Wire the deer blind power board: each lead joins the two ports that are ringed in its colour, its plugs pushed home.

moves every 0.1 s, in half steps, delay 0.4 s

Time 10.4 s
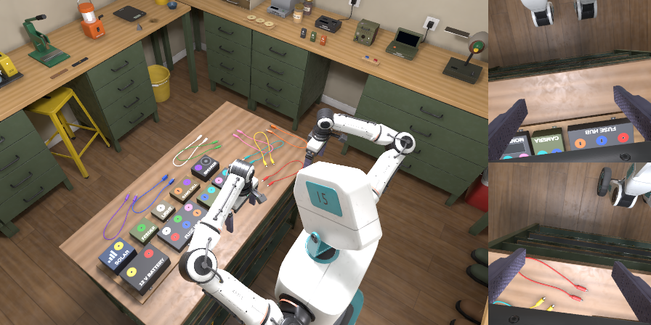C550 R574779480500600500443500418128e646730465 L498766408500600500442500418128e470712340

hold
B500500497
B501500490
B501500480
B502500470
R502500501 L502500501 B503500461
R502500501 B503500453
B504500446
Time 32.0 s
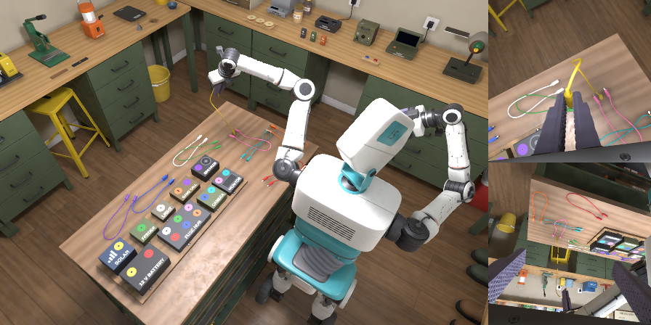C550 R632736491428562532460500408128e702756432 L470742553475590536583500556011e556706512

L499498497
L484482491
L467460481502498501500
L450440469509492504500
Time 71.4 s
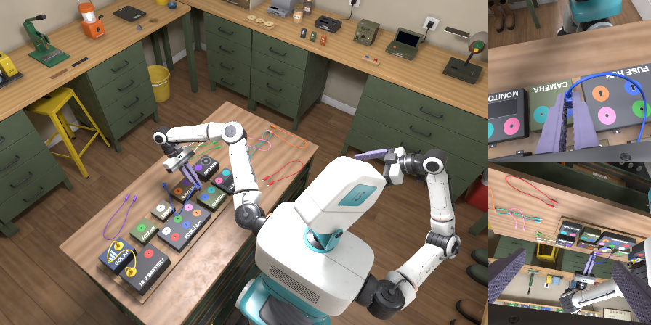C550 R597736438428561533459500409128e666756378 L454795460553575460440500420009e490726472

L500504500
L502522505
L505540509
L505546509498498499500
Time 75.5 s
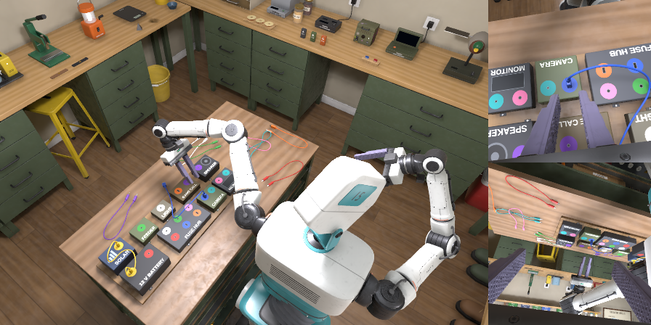C550 R597736438428562533459500409128e666756378 L447791469537589473442500419028e491723471

L422524531532512536500e514490493
L421548530531514534500e498498499
L423560529529516533500e487500501
L424568527529518528500
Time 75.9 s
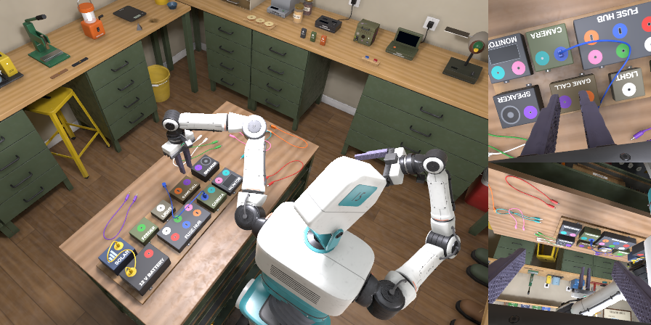C550 R597736438428562533459500409128e666756378 L438778472505600497436501423028e509712467

L429574527526520525500
L436576524521520521500
L447572520518518515500
L459560517514516508500
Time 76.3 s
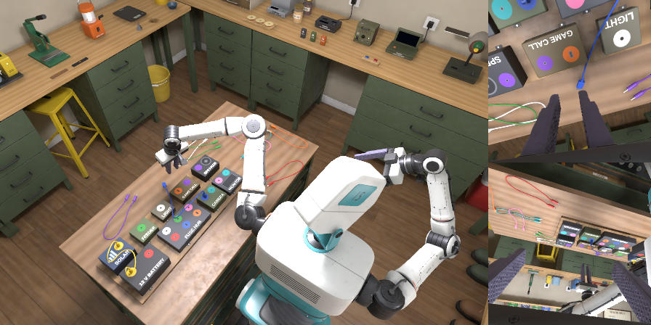C550 R597736438428561533459500409128e666756378 L421788479481596521427501431028e509711466

L470546513508512506500
L484524506505506504500
L497508503
hold
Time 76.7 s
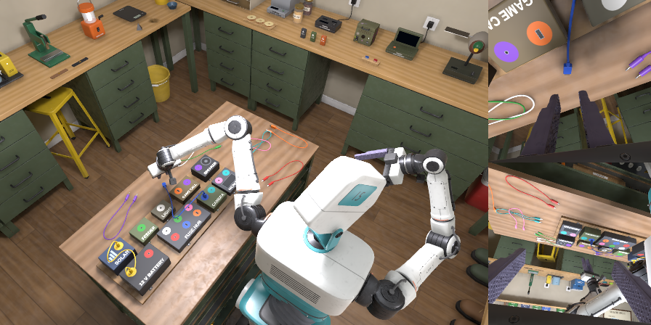C550 R597736438428561533459500409128e666756378 L408804483473588539418500442028e495711465

hold
L506524505501510498505
L513550510499520497500
L509560509498520499500
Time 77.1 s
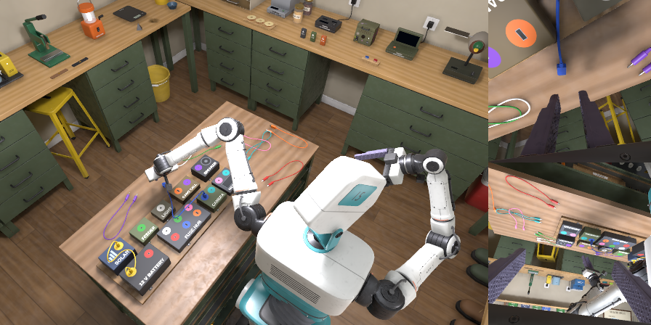C550 R597736438428561533459500409128e666756378 L405808484472586543416500446028e488713465

L503556503500516500500
L502548501500510500500
L502538501
L500528500
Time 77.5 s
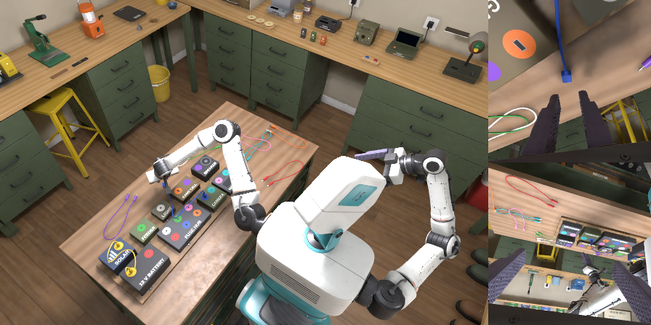C550 R597736438428561533459500409128e666756378 L406815486478587545411501454030e484715465

L501520498
hold
L500502500
hold
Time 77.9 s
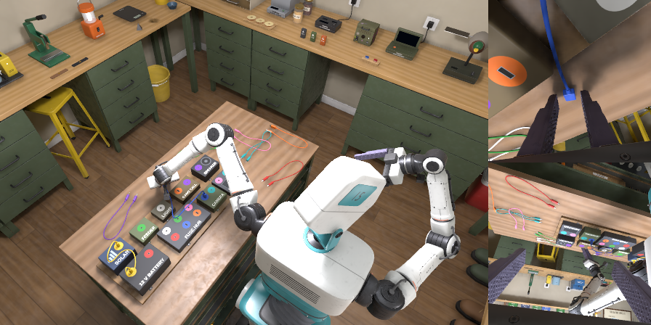C550 R597736438428561533459500409128e666756378 L407825486480587546408501460033e478719465

L500500500500500500467
hold
hold
hold
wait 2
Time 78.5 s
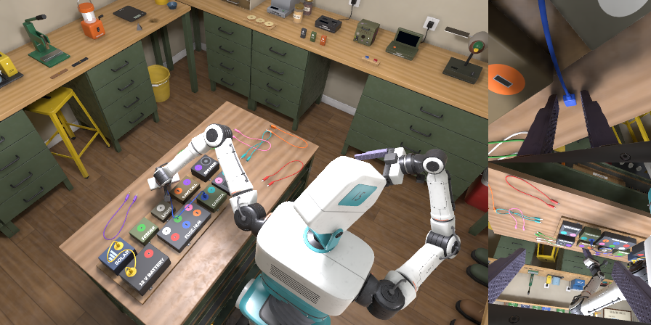C550 R597736438428562533459500409128e666756378 L407827486480587546409500460033e477720465

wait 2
L501474494500498500500
L500444485496494498500
L495424476488478492500
L489416466479460488500
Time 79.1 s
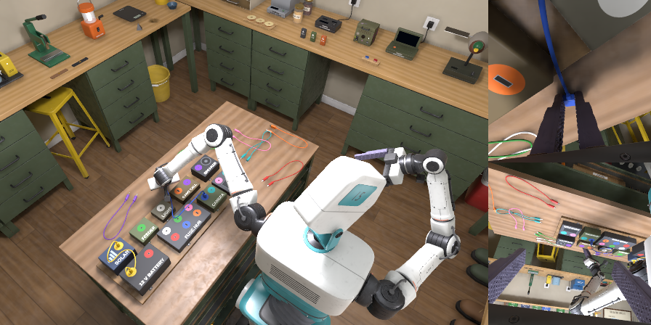C550 R597736438428561533459500409128e666756378 L407827486480587546409500460016e477720465

L478414461476454485500
L472418459480452482500
L472422450480450480500
L477426444481450478500
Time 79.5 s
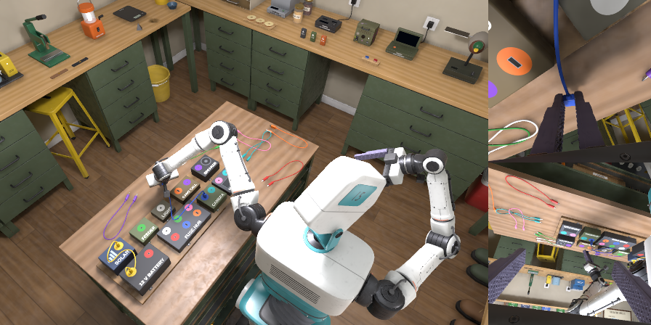C550 R597736438428562533459500409128e666756378 L406816483479589541412501452016e483716465

L490430439485452476500
L504434434489452475500
L515440428489452475500
L525446426490452474500
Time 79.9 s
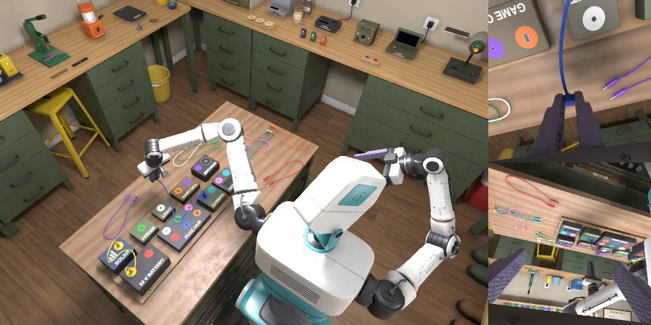C550 R597736438428562533459500409128e666756378 L401798473481597517435500424016e488717468

L534452425494452473500
L541456424497452472500
L547462425500452471500
L552470425500452471500
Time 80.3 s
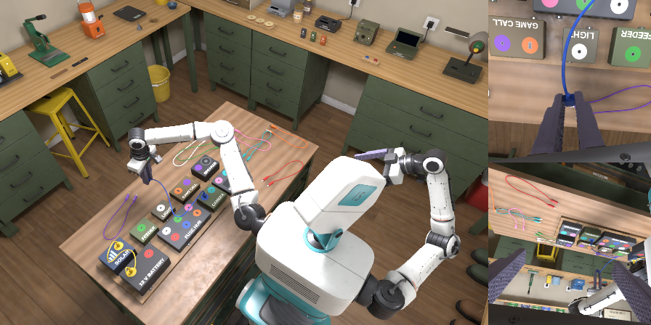C550 R597736438428561533459500409128e666756378 L401782458495600502468501405016e479718465

L559486428502452470500
L566502436506454472500e479492479
L572526453510454474500e486496487
L573548469510454474500e485506493
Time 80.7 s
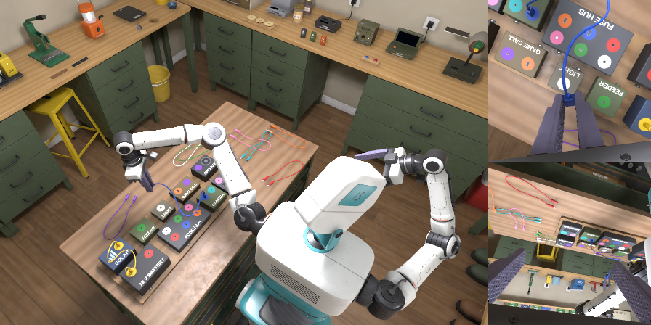C550 R597736438428561533459500409128e666756378 L410772441516599502505501400016e471715459

L567566484512452474500
L558576498514454478500e474528499
L549574504515458481500e470542504
L540566509514462484500e468548503
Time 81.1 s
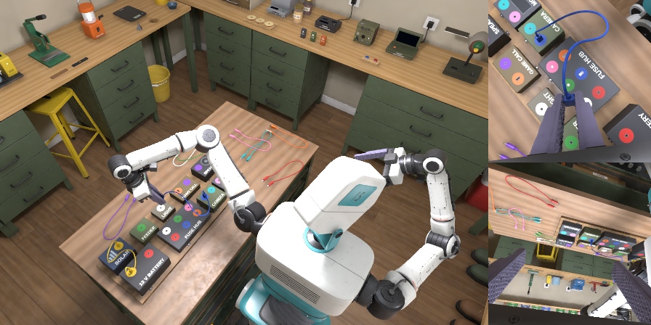C550 R597736438428561533459500409128e666756378 L425773427533593517541502409016e466714455

L530554511512470488500e474538499
L522540510510478492500e481526498
L513522506506488496500
L504506502501496498500
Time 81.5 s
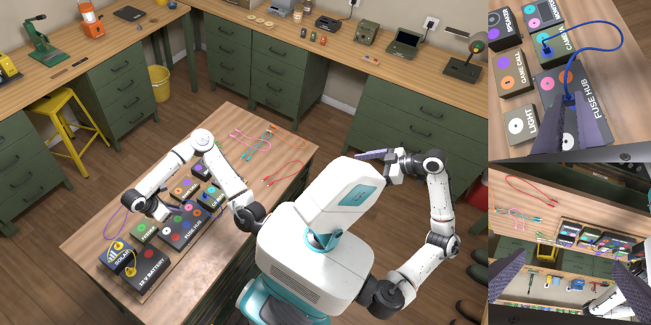C550 R597736438428562533459500409128e666756378 L438788426539583540571501429016e461720455

hold
hold
hold
L494520499
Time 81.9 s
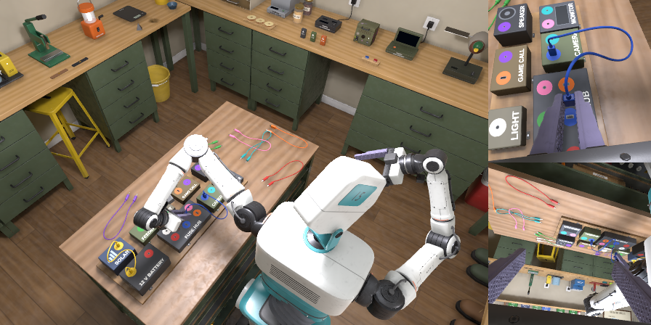C550 R597736438428562533459500409128e666756378 L443797428536577553582501443016e457726455

L488542497503502499500
L486548496
L487544499503500499500
L496534500
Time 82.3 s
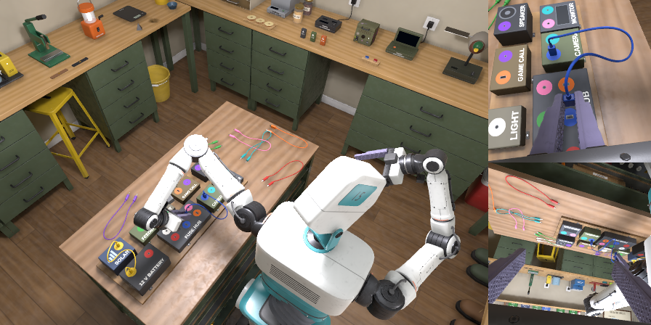C550 R597736438428562533459500409128e666756378 L443797428536577553582500443016e457726455

L498526499
L498520499
L500516500
L502514501
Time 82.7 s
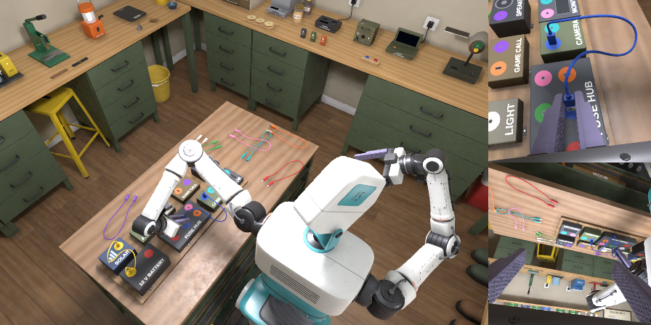C550 R597736438428561533459500409128e666756378 L441807428538575554582500443016e452731452

L500518500
L500522500
L500524500
L498526499
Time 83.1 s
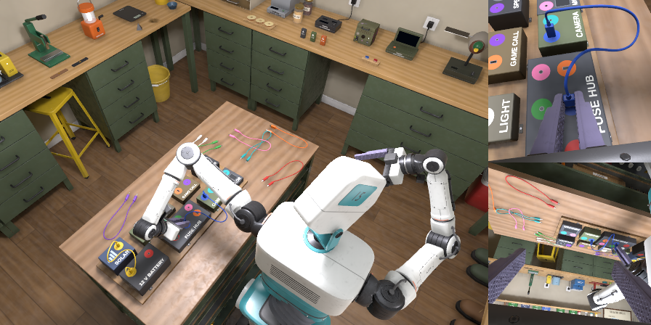C550 R597736438428561533459500409128e666756378 L440811428537575554582500443016e450733452

L498534499
L499540497
L499546497
hold
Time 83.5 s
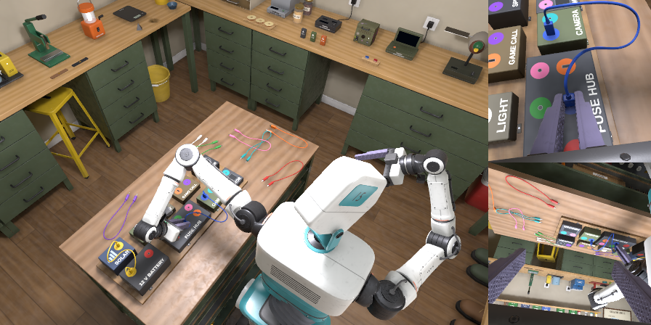C550 R597736438428561533459500409128e666756378 L440813427538575555582501443016e449734451

hold
hold
hold
L498516499497500503500
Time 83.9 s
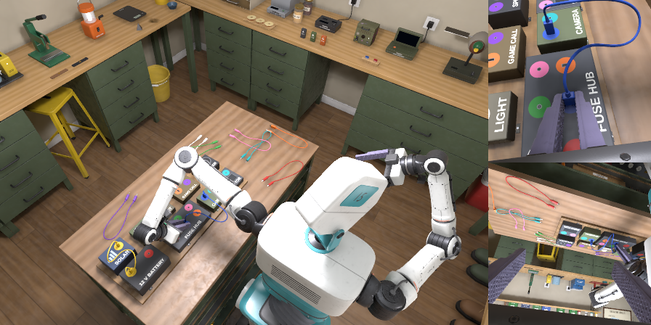C550 R597736438428561533459500409128e666756378 L440815427538573556582501443017e448737450

L500500500499500502512
L500496500500502500500
hold
hold
L499496497
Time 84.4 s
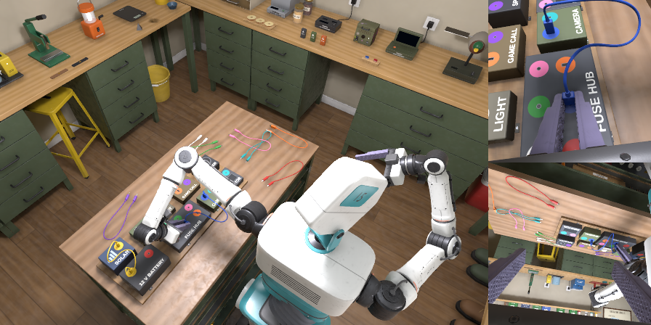C550 R597736438428561533459500409128e666756378 L440815427538573556582501443016e448737450

L491480487
L483458479498502499500
L479432479497512503500e503470493
L478414486493526506500e519432493
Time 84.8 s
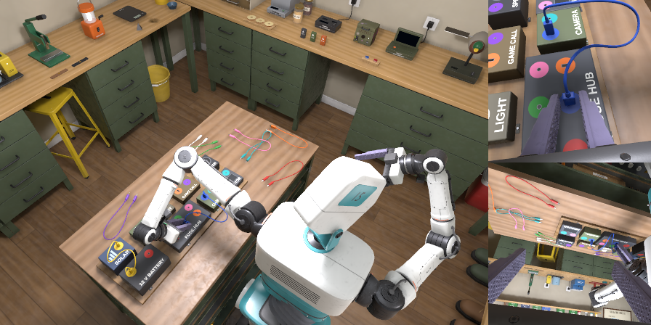C550 R597736438428561533459500409128e666756378 L440814427539573556582501442028e448736450

L483412494490540508500e535426505
L488420503487552514500
L492426514488558517500
L495428522490560517500
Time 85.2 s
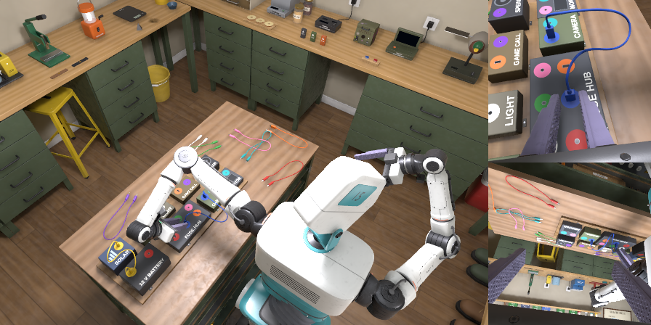C550 R597736438428562533459500409128e666756378 L437805424540575553579500439028e448735450

L497430525492560518500
L499432530495558520500
L500436539497558521500
L501442547500558520500e578456507
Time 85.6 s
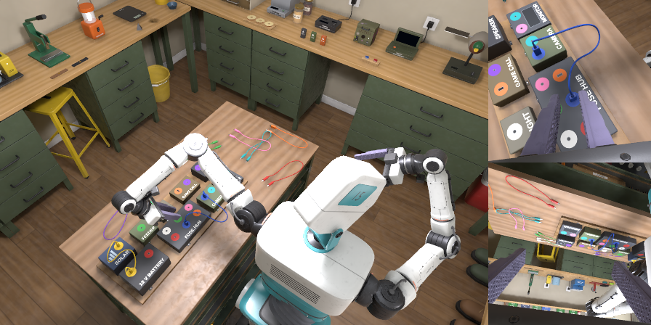C550 R597736438428562533459500409128e666756378 L434786424548583529552500414028e458720453

L500456557503558519500e579450496
L501468566504558520500e573468503
L499484574506558520500e569488512
L500500577509556519500e563496511
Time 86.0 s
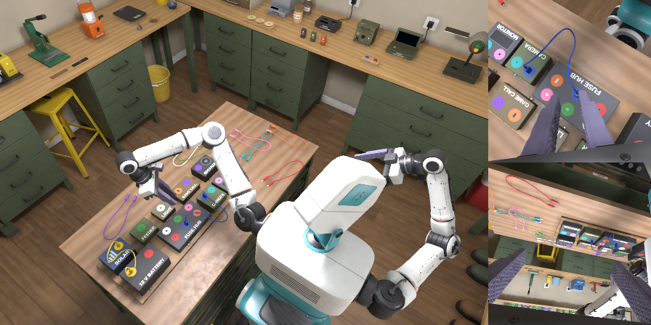C550 R597736438428562533459500409128e666756378 L433771431542591503508500400028e474712459

L501512575511558518500e558498509
L500522572512558517500e554498507
L500528572515558516500e546496501
L501532571517558512500e540494498
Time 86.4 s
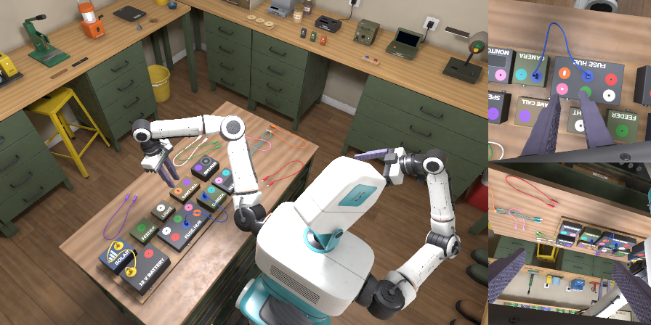C550 R597736438428562533459500409128e666756378 L434763446525596490463500407028e491705460

L500534568519558511500e532500501
L499538565519558511500
L499542565520558509500
L501542566522558505500
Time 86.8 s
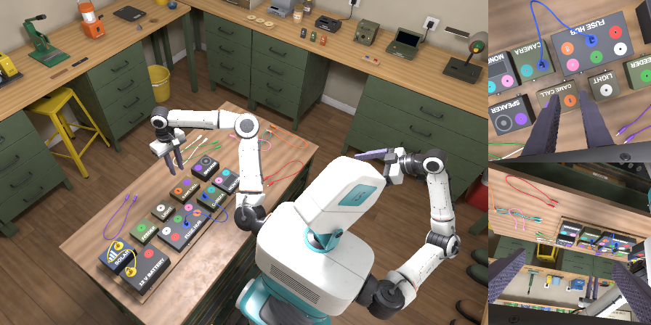C550 R597736438428562533459500409128e666756378 L434768462508599491426500433028e503705462

L500542564521558503500
L499542561522558501500
L500544564522558499500
L500544564521558496500e436492486
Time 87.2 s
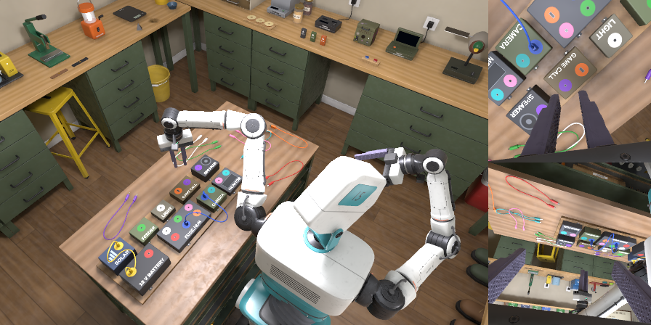C550 R597736438428562533459500409128e666756378 L434776477499600504404500473028e508704461

L500544564520558494500
L499546561519558491500
L500548559520558489500
L500550557518558489500
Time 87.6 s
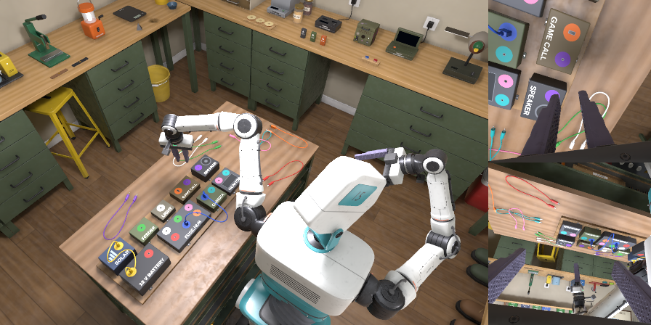C550 R597736438428561533459500409128e666756378 L434786492504598520402500518028e502702459

L501548551515554487500
L501546542512548488500
L499540530509538489500
L498530519506526492500
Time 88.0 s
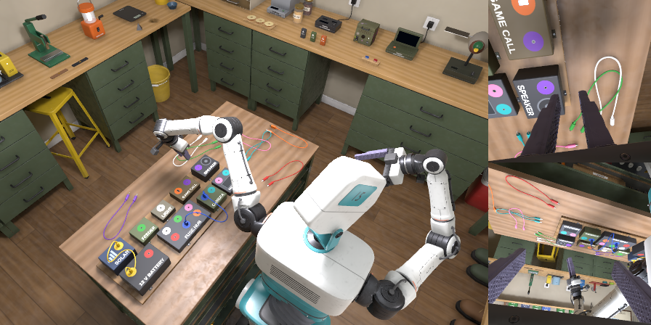C550 R597736438428561533459500409128e666756378 L434796505522593529420500559028e483706458

L499516508504514495500
L501504503
hold
hold
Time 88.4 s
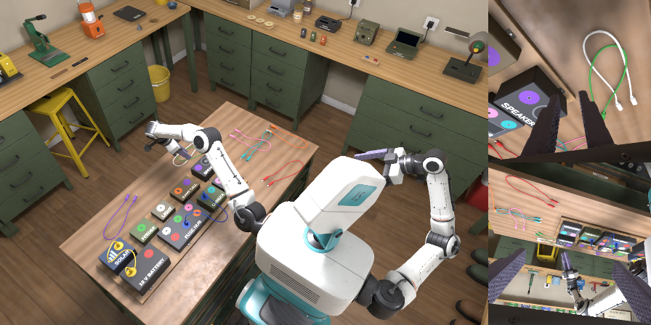C550 R597736438428561533459500409128e666756378 L434806515541588525447501585028e465722459

hold
B507500500
B520500500
B535500500
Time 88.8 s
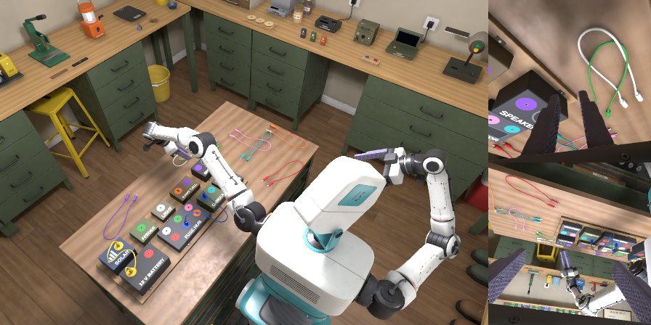C550 R597736438428561533459500409128e666756378 L434808516544586524453500588028e462726459

B546500500
B554500500
B558500499
B558500499
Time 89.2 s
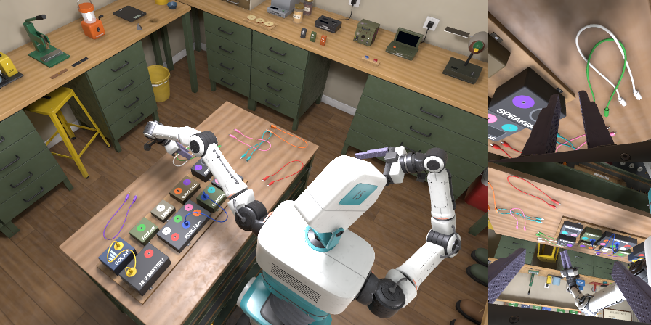C550 R598736440428562533459501409128e668756381 L435808519544586524452500588028e464726462

B554500500
B546500500
B535500500
B522500500
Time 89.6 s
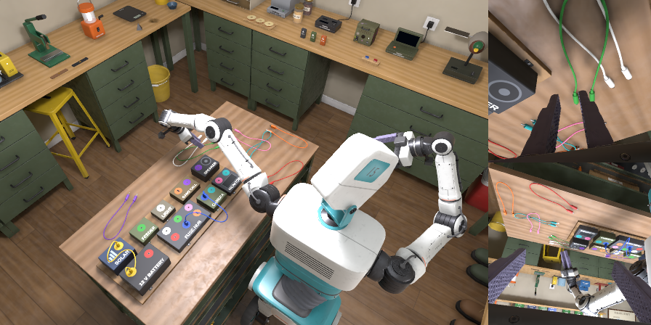C550 R612736460428562533459500409128e682756400 L449808538544586524452500588028e478726481

B508500500
hold
hold
hold
